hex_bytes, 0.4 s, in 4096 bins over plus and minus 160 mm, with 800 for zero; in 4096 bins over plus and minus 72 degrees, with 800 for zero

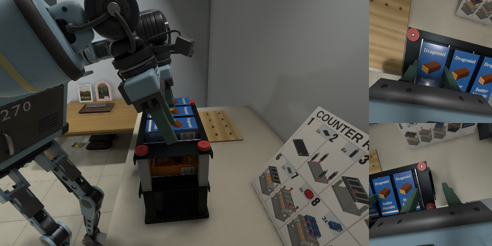R -33 192 330, 34 94 4, 11 0 -99, 58. L -44 233 537, 20 98 2, 10 0 -99, 55. Base. Camera 1307, -1 48 88, 100 2 0

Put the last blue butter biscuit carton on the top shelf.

80080080080080080079F8028037D380980B8027CE800800800
